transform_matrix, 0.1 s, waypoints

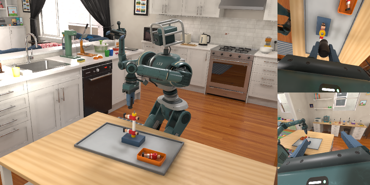R 298 -359 557, 67 74 -7, 73 -65 21, 110. L 502 348 261, 0 -1 -100, 85 53 0, 30. Base. Camera 1136 1557 792, -47 -82 -32, -87 48 4
right matrix: -0.112 0.730 0.674 0.298 0.194 -0.649 0.735 -0.359 0.975 0.213 -0.069 0.557; gripper: 0.110
left matrix: -0.529 0.849 0.003 0.502 0.849 0.529 -0.006 0.348 -0.006 0.000 -1.000 0.261; gripper: 0.030
base: 0.000 0.000 0.000

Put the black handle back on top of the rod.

right matrix: -0.111 0.730 0.675 0.298 0.194 -0.650 0.735 -0.359 0.975 0.213 -0.070 0.556
left matrix: -0.626 0.780 -0.004 0.491 0.780 0.625 -0.010 0.344 -0.006 -0.010 -1.000 0.255; gripper: 0.026
